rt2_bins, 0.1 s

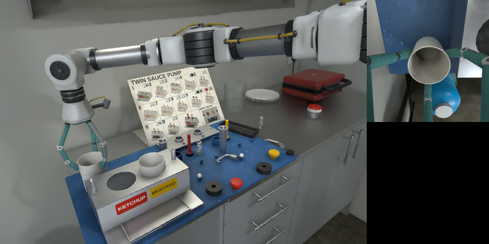R 678 -406 116, 0 0 -100, -3 100 0, 71, tips 0 -40 199, 37 23 199, -36 22 199. Base. Camera 381 203 525, 1 -90 -43, -100 2 -6

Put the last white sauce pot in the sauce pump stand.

0 126 129 143 128 128 130 173 128 128 129 128 128 128 128 128 128 128 128 128
